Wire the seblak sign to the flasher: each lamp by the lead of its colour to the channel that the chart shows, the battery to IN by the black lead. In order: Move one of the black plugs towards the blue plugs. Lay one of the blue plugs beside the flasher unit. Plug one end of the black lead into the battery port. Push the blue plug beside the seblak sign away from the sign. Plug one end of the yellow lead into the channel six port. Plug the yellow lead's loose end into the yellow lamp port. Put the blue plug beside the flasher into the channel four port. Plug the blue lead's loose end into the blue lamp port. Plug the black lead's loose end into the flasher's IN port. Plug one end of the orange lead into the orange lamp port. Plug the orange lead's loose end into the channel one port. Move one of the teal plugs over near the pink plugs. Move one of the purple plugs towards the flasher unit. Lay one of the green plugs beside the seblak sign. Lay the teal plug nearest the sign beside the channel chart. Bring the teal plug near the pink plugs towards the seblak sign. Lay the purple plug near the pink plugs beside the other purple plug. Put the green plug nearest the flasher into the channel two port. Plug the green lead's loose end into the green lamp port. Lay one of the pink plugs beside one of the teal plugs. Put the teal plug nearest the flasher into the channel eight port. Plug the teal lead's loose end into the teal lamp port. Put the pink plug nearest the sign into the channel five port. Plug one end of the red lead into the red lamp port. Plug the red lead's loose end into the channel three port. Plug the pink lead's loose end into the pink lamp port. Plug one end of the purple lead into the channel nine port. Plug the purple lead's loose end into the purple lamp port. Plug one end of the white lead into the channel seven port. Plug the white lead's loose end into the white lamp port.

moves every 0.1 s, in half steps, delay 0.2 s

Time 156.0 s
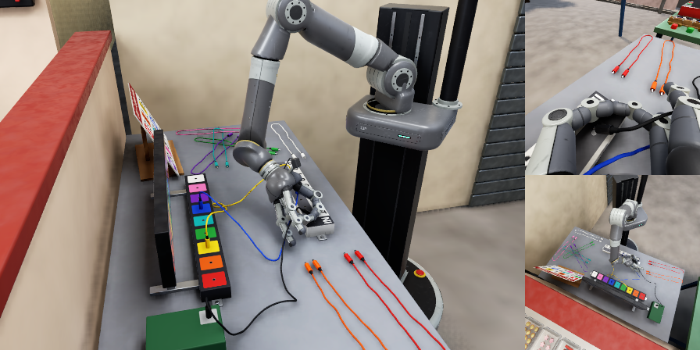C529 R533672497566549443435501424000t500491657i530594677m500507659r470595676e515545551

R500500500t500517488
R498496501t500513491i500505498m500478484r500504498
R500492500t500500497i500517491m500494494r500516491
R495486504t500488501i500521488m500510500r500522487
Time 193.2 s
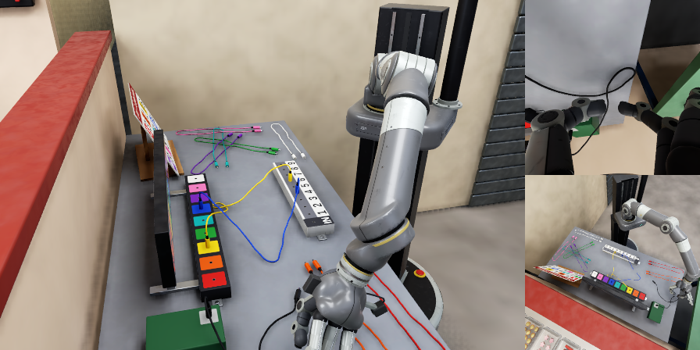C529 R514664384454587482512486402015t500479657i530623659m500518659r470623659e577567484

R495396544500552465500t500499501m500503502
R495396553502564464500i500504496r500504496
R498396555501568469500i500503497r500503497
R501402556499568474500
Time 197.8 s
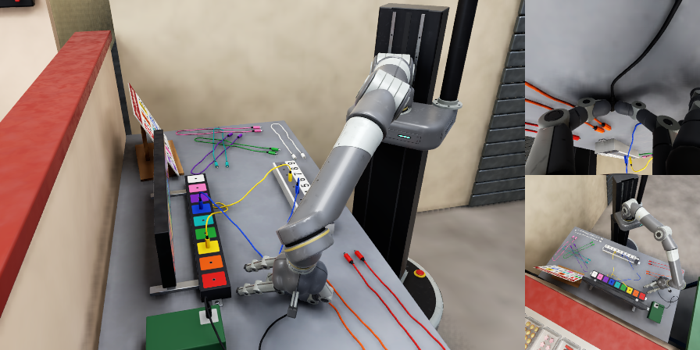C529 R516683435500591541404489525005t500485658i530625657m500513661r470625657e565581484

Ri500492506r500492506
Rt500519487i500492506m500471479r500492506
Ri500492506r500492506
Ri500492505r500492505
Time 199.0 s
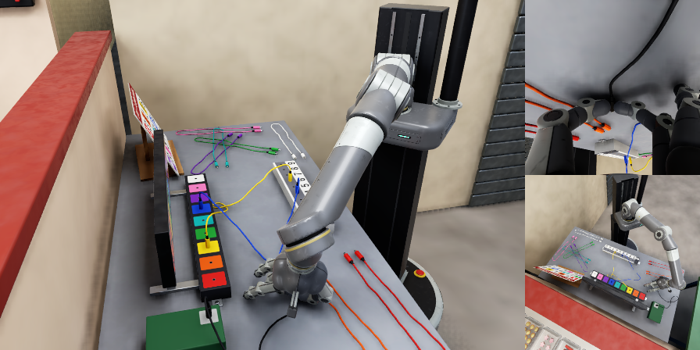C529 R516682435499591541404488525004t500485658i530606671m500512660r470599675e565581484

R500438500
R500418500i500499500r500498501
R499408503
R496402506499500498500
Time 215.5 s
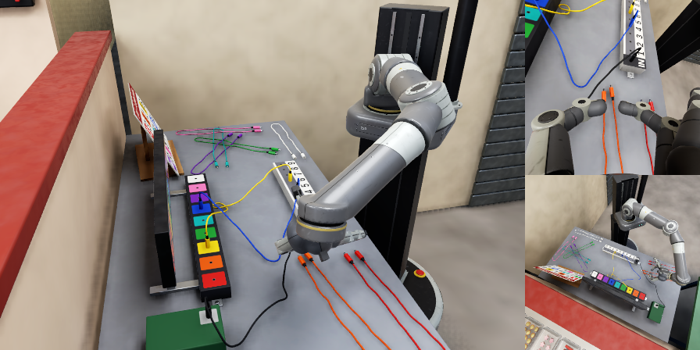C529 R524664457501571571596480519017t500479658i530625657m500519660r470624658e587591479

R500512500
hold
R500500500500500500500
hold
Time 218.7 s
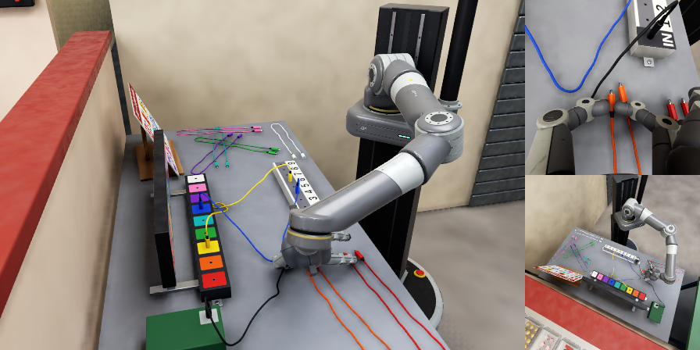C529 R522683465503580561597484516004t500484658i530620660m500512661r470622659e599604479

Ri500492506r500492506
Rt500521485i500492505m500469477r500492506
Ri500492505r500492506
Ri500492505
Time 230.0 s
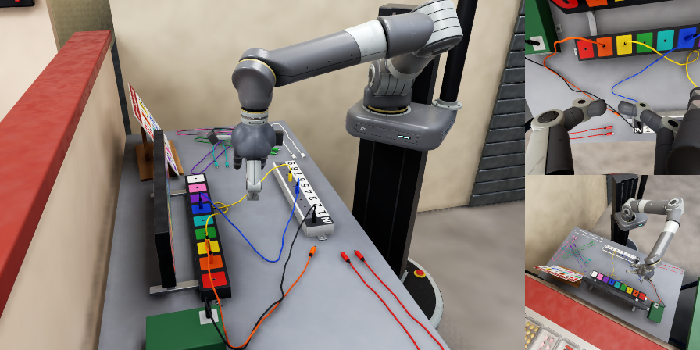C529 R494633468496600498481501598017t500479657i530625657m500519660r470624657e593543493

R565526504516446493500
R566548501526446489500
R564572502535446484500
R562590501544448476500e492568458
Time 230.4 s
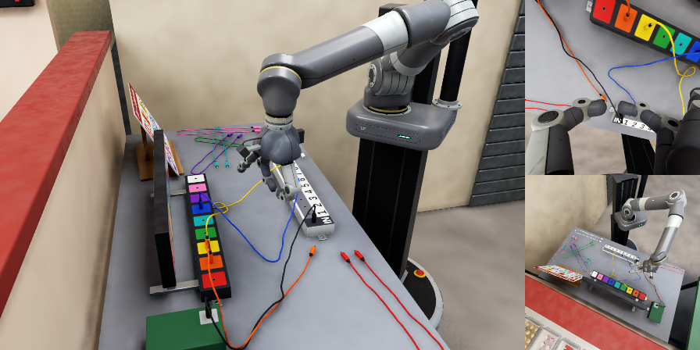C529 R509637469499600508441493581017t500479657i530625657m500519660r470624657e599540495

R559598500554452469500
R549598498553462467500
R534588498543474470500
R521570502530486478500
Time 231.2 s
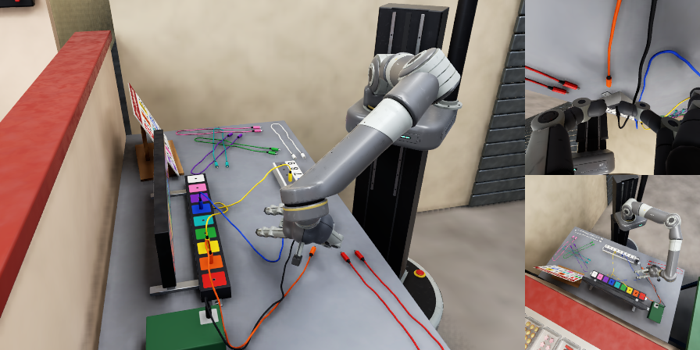C529 R527670470514578561407488536017t500479657i530625657m500519660r470624657e587571481

hold
hold
R502518510
R506536519
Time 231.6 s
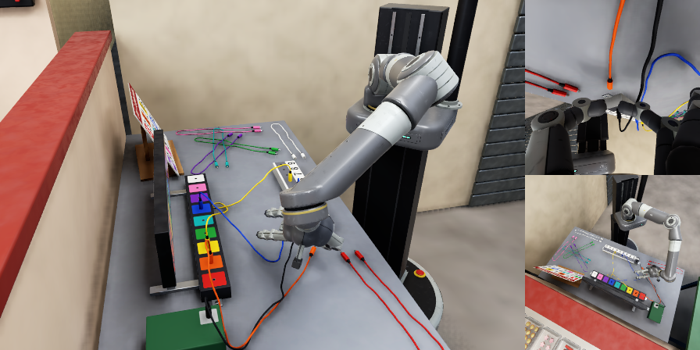C529 R527670470514578561407489536017t500479657i530625657m500519660r470624657e587571481

R508542523502500499500
R507538516
R503532512
R502522504
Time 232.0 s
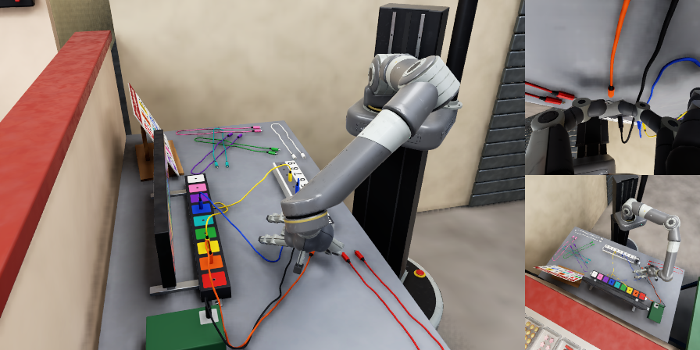C529 R529679475515577562407489536017t500479657i530625657m500519660r470624657e588574480

R500514500
R499510498
R500506500
hold
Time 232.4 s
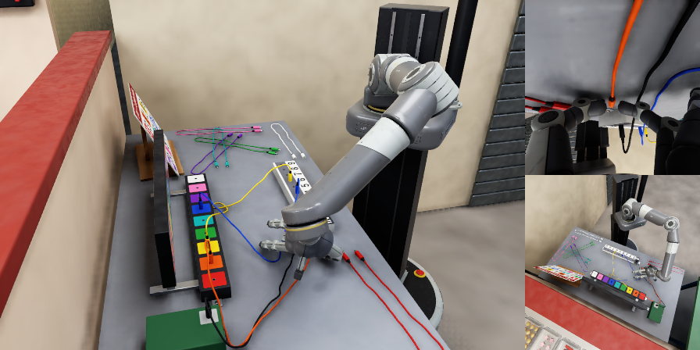C529 R529683475514577562407489536017t500479657i530625657m500519660r470624657e588577480

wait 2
Rt500505500m500495500
hold
Rt500505500m500495500
Rt500504500m500495500
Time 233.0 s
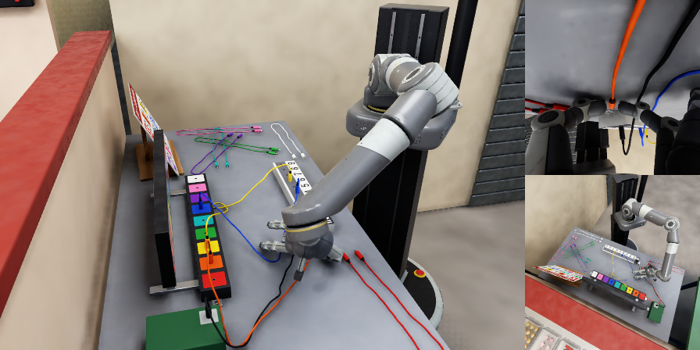C529 R529683475514577562407489536013t500480657i530625657m500517660r470624657e588577480

Rm500495500
Rt500503500m500495500
Rt500502498i500499501m500495497r500499501
Rt500510494i500494505m500483489r500494505
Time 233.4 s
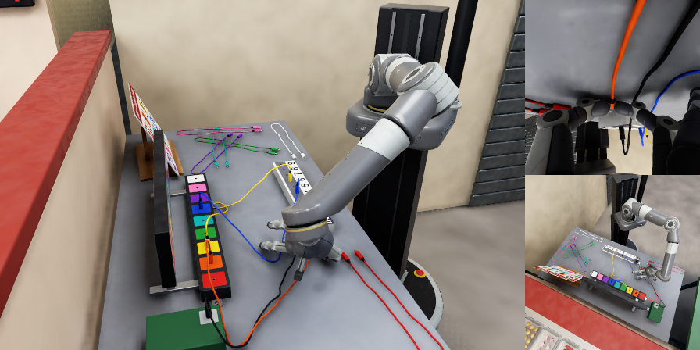C529 R529683475514577562407489536005t500484658i530625657m500512661r470624657e588577480

Rt500517489i500493506m500473480r500493506
Rt500520487i500493506m500470477r500492506
Ri500492506r500492506
Ri500492506r500492506
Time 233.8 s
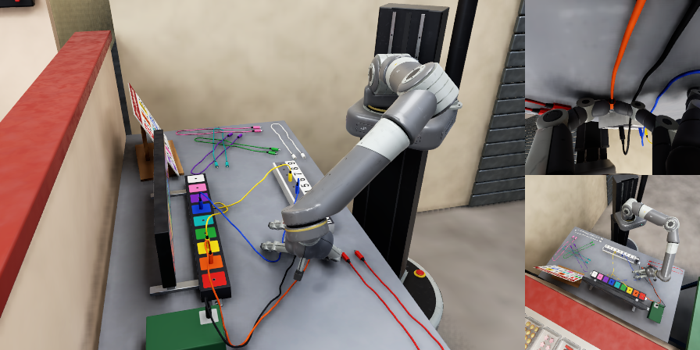C529 R529683475514577562407489536004t500484658i530620661m500512660r470619661e588577480

Rt500520486i500492506m500469477r500492505
Ri500492506r500492505
Rr500492505
Rt500521486i500492506r500492505
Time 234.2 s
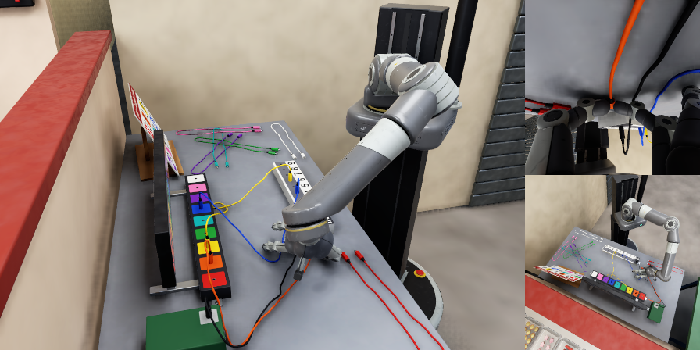C529 R529682475514578562408488536004t500484659i530616664m500512660r470610668e588577480

Rr500492505
Ri500492505r500492504
hold
R501498502
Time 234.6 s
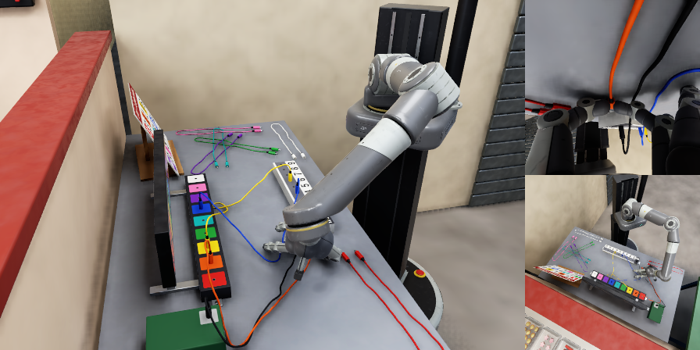C529 R529682475513578562408487536004t500484659i530615665m500512661r470601674e589577480

R503488501t500521485i500492505m500468477r500497501
R500468500i500492505e499484503
R498446501i500492505e505470506
R499426503t500522485i500492505m500468476
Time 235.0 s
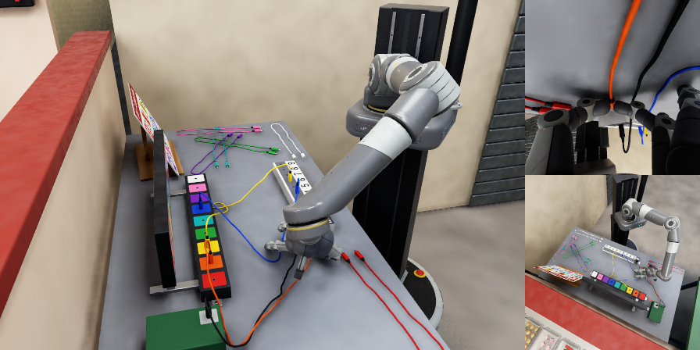C529 R529680475514578562408488536004t500484659i530608669m500511661r470595676e589575480

R500410500
R499404503497498497500
R500406511489496494500
R499416522478492490500e516414537
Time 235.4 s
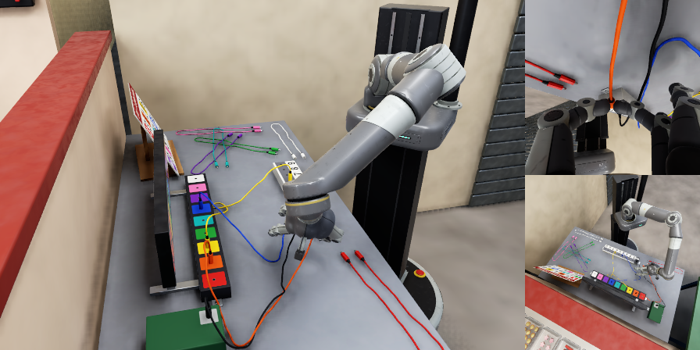C529 R529663475514578561407489536003t500484660i530600675m500511662r470594676e591561484

R498432534462488484500e516402550
R497454543450484481500
R496474550444480481500
R497488552438476484500
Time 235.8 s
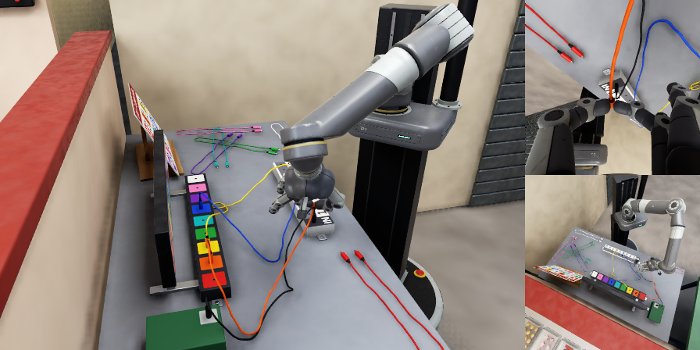C529 R529646480518589542405506529003t500485660i530599675m500511662r470594676e594538496

R498494554435476487500
R498496554436476489500
R496498550440478494500
R498500545444482497500
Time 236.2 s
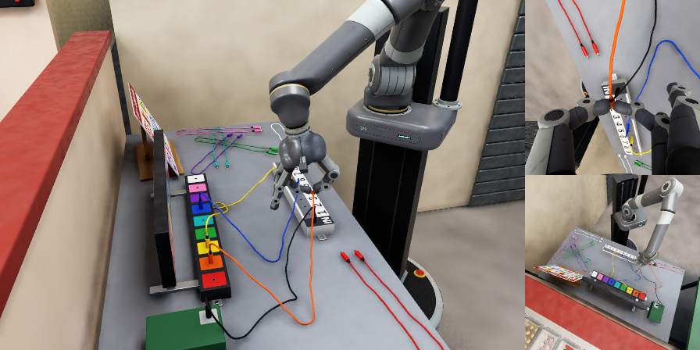C529 R528644491525597500403525503003t500485660i530599675m500511662r470594676e584516519

R499500542447484500500
R497500538452484502500e447488548
R497502538454486501500e444500532
R498508536454486501500
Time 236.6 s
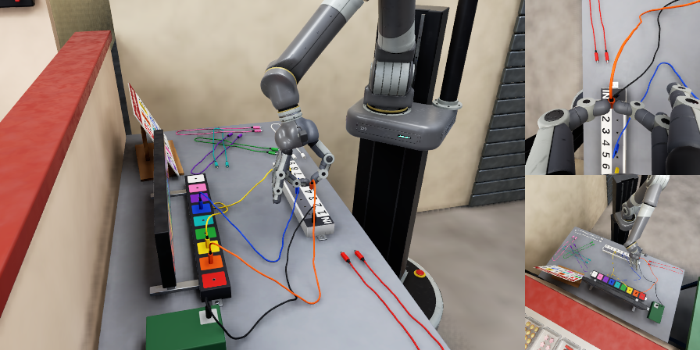C529 R528644500530589464405523478003t500485660i530599675m500511662r470594676e572509535

R498512536453486503500
R498518534456490504500
R498538529462492504500
R498558521471494504500
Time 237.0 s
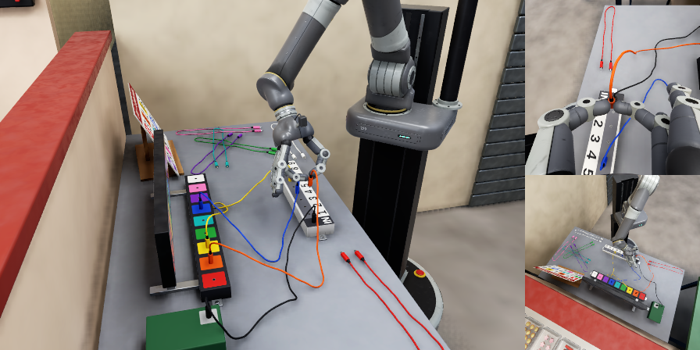C529 R528646507533572439408509462003t500485660i530599675m500511662r470594676e555513540

R499568512486498502500
R502566504496500500500
R503548501
R500530500
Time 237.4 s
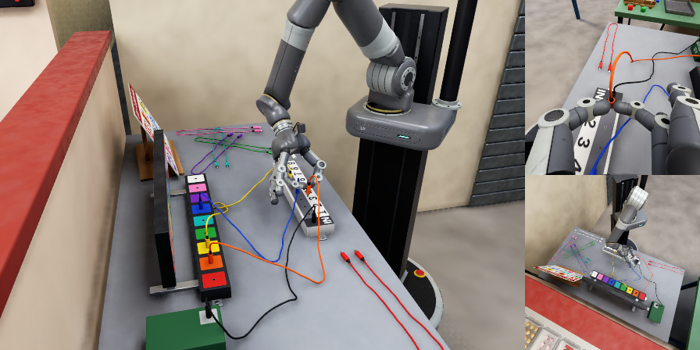C529 R528658511533561429409500458003t500485660i530599675m500511662r470594676e536527538

R500514500
hold
hold
R500500500
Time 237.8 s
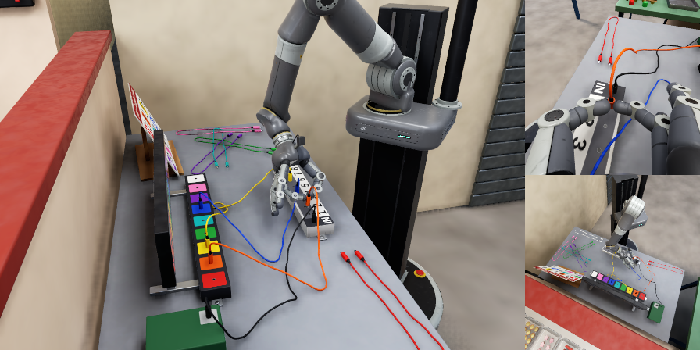C529 R528664511533561428409500458003t500485660i530599675m500511662r470594676e533530536

R504512494504500494500
R507522490506500489500e490526474
R505522491
R501516497501500497500
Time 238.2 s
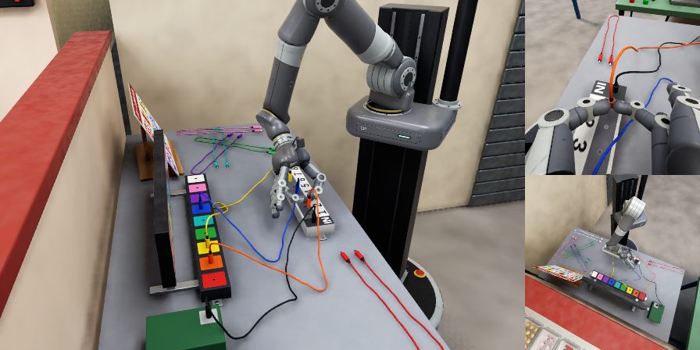C529 R529666510536561430409505458003t500485660i530599675m500511662r470594676e532533534

R501512502
R500510500
hold
hold
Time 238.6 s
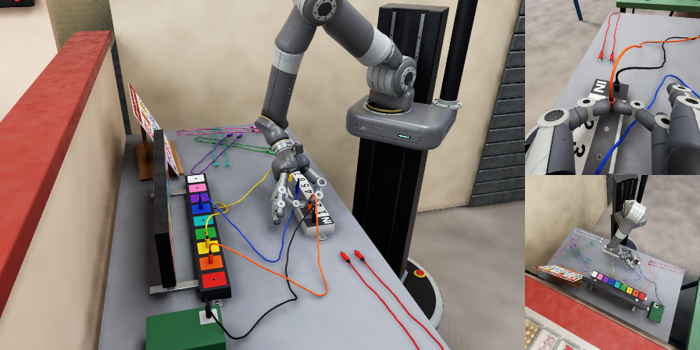C529 R529669509537561430409507458003t500485660i530599675m500511661r470594676e530535532

hold
R500510500
R501516502
R501520502
R500520500
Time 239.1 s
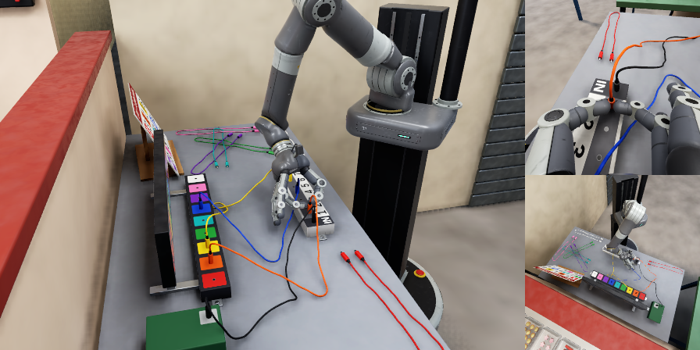C529 R529670509537561430409507458003t500485660i530599675m500511661r470594676e530536532

R500516500
hold
R502510499
R502506499
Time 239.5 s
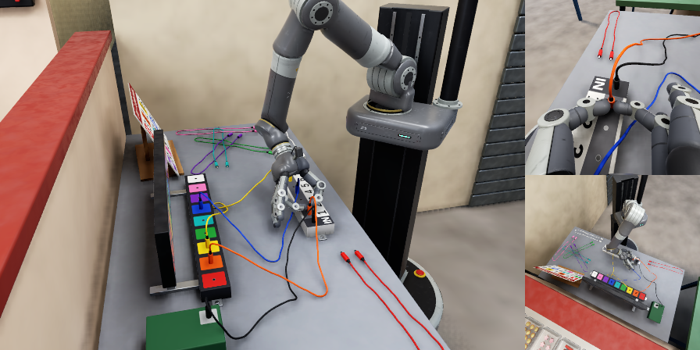C529 R529672509537561430409507458004t500484660i530599675m500511661r470594676e528538532

hold
hold
R500500500500500500500
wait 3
Rt500514491m500479487
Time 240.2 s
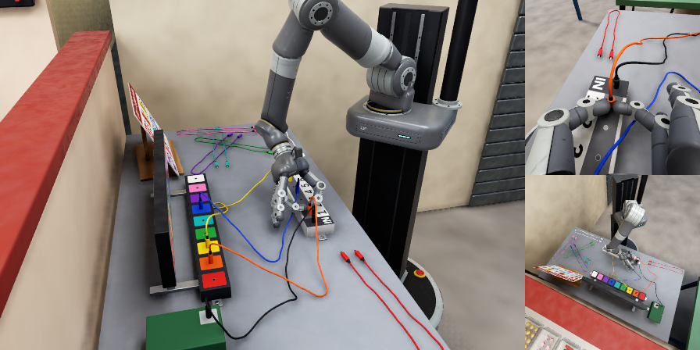C529 R529672509537561430409507458003t500484661i530599675m500511661r470594676e529538532

Rt500503498m500496498
Rt500499500m500501500
Rt500497500m500503500
Rt500496500m500504500
Rt500493500i500505497m500507500r500506497
Rt500494499i500514491m500507500r500516492
Rt500497498i500515491r500517491
Rt500500498i500515490m500502499r500516490
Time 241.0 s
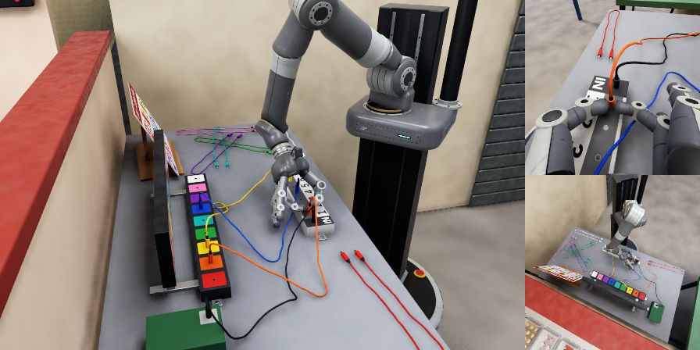C529 R529672509537561430409507458013t500479660i530601674m500516661r470597675e529538532

Ri500513490r500515489
Rt500501499r500513490
Ri500507494
Rr500505496
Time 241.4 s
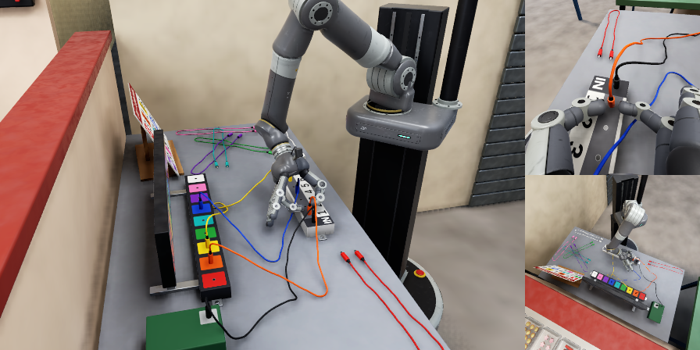C529 R529672509537561430409507458017t500478658i530619662m500519660r470617663e529538532

R499500503
R497494508500498500500
R489478520
R484462529
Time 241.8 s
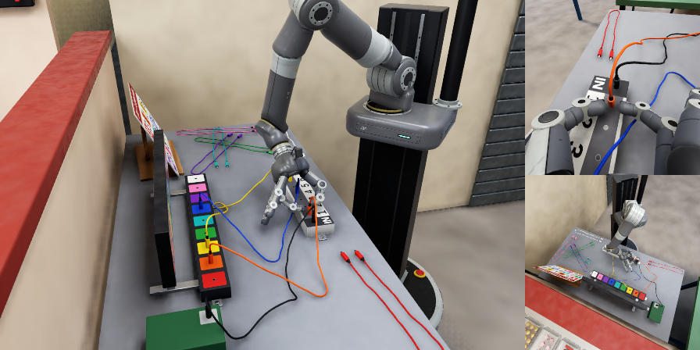C529 R529672510537561430409507458017t500478658i530624657m500519660r470625657e528537533

R483452532
R487444525
R493432514500500500500
R496420506504500498500
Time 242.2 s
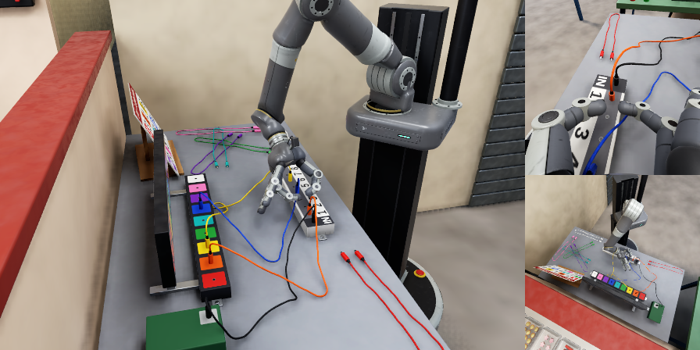C529 R525663516537561430410507458017t500478658i530624657m500519660r470625657e532529539

R500408500510496498500e580432517
R500408496520492495500e593434513
R499420494535486491500e591448503
R497438493549482487500e572472485
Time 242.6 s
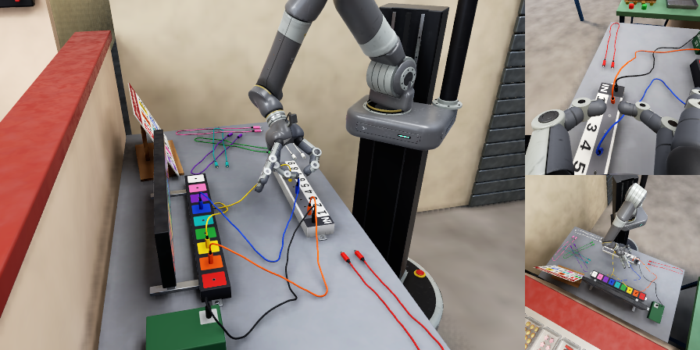C529 R525644517538565434410510457017t500478658i530624657m500519660r470625657e550514544

R496464491561478484500
R497486488566476481500
R497496488568476481500
R493502494566476481500
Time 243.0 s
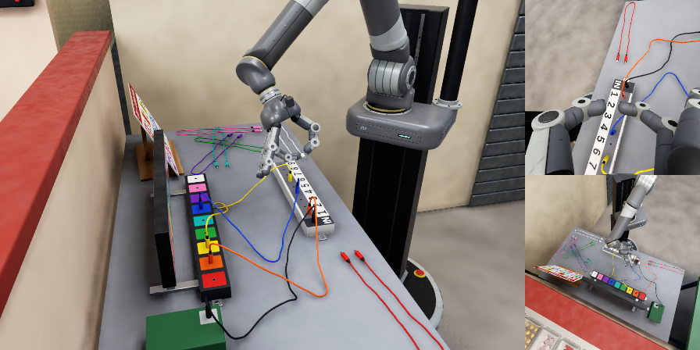C529 R525633517552580469418536455017t500478658i530624657m500519660r470625657e561512536

R487504506559480485500
R477504528547486492500
R461504559528496503500e485526476
R445502588509504516500
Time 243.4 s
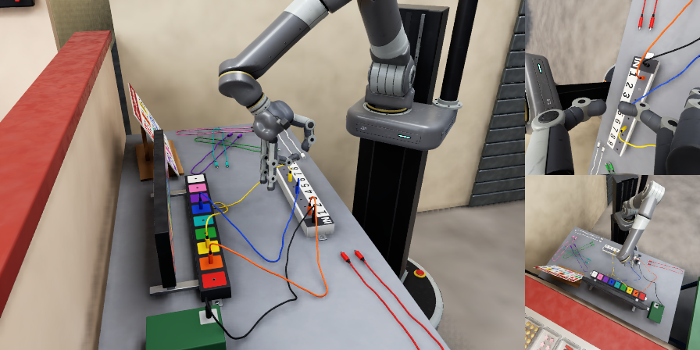C529 R523632519563576515430564467017t500478658i530624657m500519660r470625657e557522522

R433498609496508526500
R428498618489512529500
R426498619487514530500
R426498619486514533500e485476555
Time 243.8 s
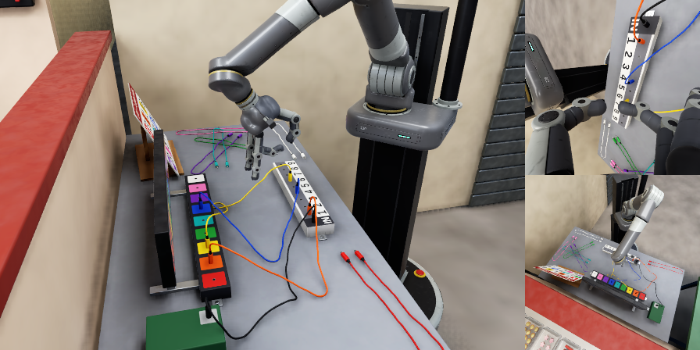C529 R509633539553583517421555474017t500478658i530624657m500519660r470625657e554519528

R426500619486514533500e482482554
R426508619483514532500e471490557
R426524619483514532500
R428542618483514532500e442516552
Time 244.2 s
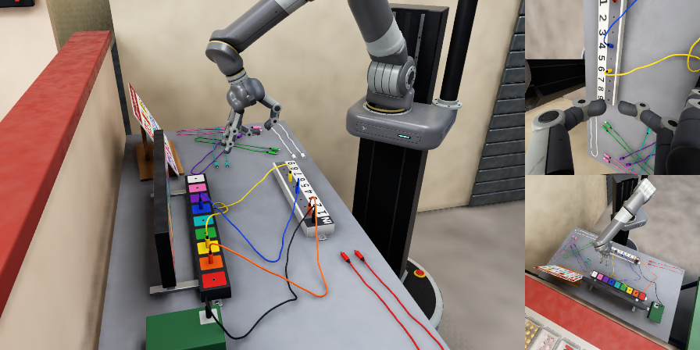C529 R493633565534594501408533479017t500478658i530624657m500519660r470625657e548516541

R432562612484514529500e428532550
R433576605484514527500e420542562
R436586601484514527500
R440592597485514524500
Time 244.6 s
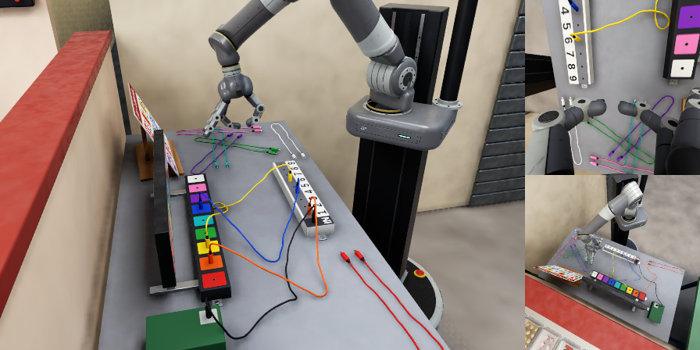C529 R477644590513598486402512486017t500478658i530624657m500519660r470625657e532523554

R452590578487512521500
R463584558490508517500
R479562531494504511500
R491540510
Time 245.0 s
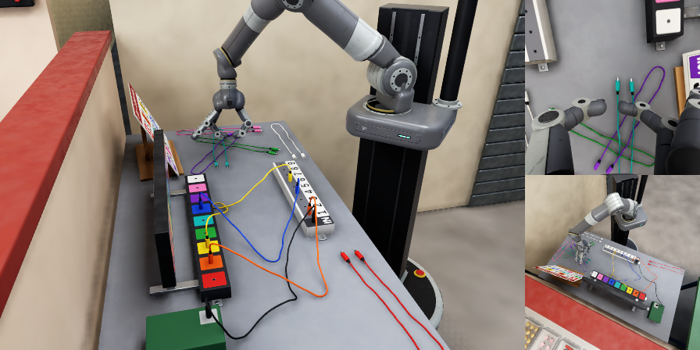C529 R465664610498597475400496495017t500478658i530624657m500519660r470625657e517536571

R497520499500502504500
hold
hold
R502518479501494502500
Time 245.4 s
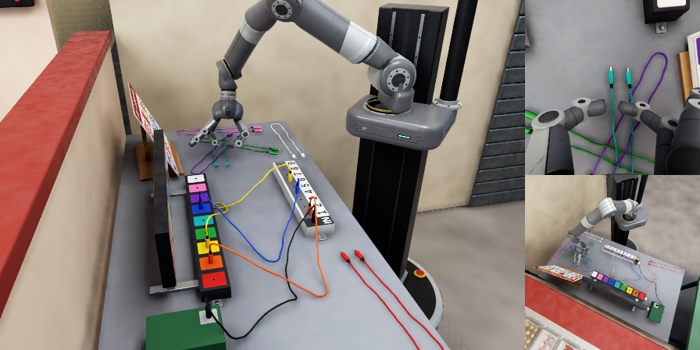C529 R463671612494596473400492497017t500478658i530624657m500519660r470625657e515539574

R502538460500490504500t500501500
R501544458500490504500e489518485
R501540467499492503500
R502532479
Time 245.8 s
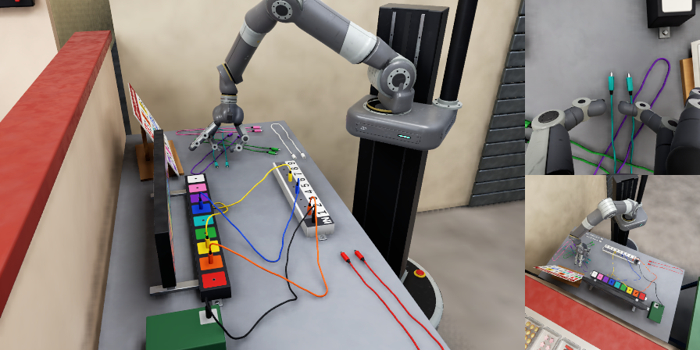C529 R463676607493596473401490492017t500479658i530624657m500519660r470625657e513541572

R501522493
R501514502
R499508503
R500504500
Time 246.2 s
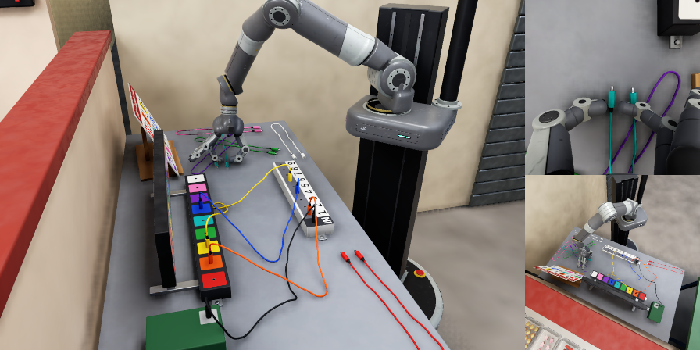C529 R463683603493596472401490490016t500479658i530624657m500519660r470625657e512544572

hold
hold
hold
hold
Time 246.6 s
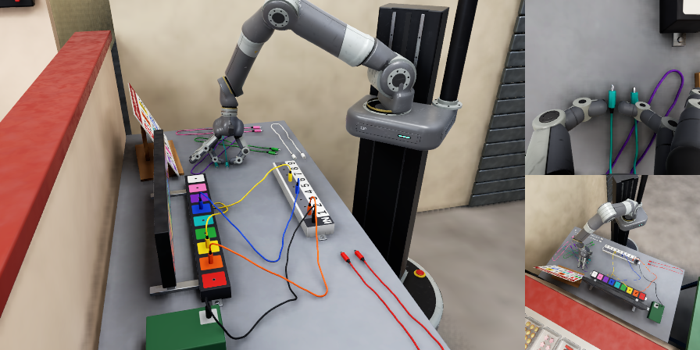C529 R463684603493596472401489490016t500479658i530624657m500519660r470625657e511544572

hold
hold
Rt500504500m500496500
Rt500505500m500495500
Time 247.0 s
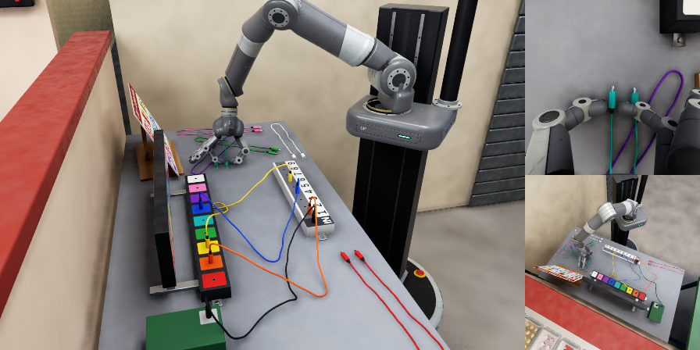C529 R463684603493596472401489490016t500479658i530624657m500519660r470625657e511544572

hold
Rt500504500m500495500
Rt500504500m500495500
Rm500495500
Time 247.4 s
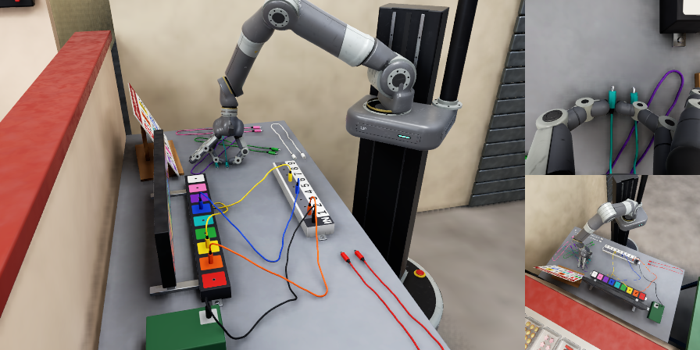C529 R463684603493596472401489490007t500484658i530624657m500514660r470625657e511544572

Rt500501498i500499501m500496497r500499501
Ri500498502r500497502
Rt500504498i500497502m500494497r500497503
Ri500497502
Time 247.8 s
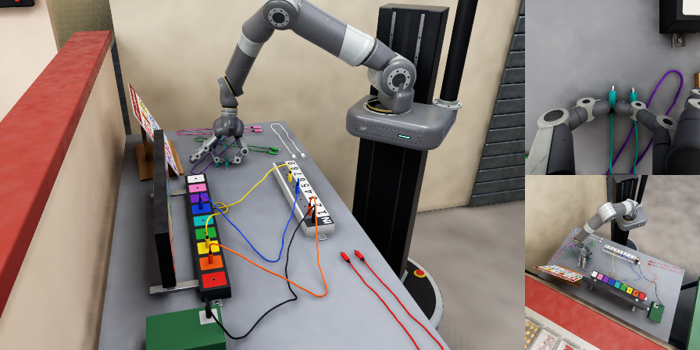C529 R463683603493596472401489490005t500484658i530624658m500512660r470624658e511544572

Rt500505498i500498502m500494498r500495504
Ri500495504m500492497r500497503
hold
Rt500506497i500496503m500491496r500497502
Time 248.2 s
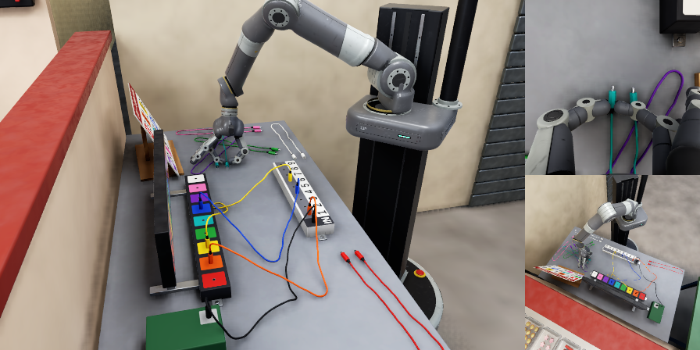C529 R463683603493596472401489490005t500484658i530620661m500513660r470619662e511544572

Ri500497502m500490495r500498501
Rt500507496i500497502m500489494r500498501
Ri500497502r500496503
Rt500508495i500497502m500488493
hold
Rt500509495i500497502m500486492r500497502
